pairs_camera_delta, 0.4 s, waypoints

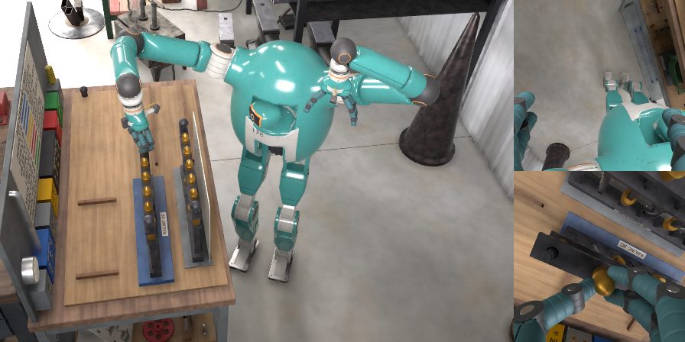R -364 -77 1830, 3 72 69, 66 51 -56, 7, tips 0 -10 142, 12 16 145, -12 11 144. L 227 -175 1774, -6 67 74, -96 -24 15, 126, tips 0 75 145, 12 -74 147, -12 -74 147. Base. Camera 2446, 6 -68 -73

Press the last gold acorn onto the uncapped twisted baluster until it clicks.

R: position x=+1 y=-4 z=-5 rotation rx=-0.1 ry=+0.0 rz=+0.1 grip=-7 thumb thumb_x=+0 thumb_y=+34 thumb_z=-25 index index_x=+0 index_y=-32 index_z=-17 middle middle_x=+0 middle_y=-28 middle_z=-16 | L: position x=+0 y=-1 z=-1 rotation rx=-0.1 ry=-0.1 rz=+0.0 | base forward=+0 left=+0 turn_left=+0.0
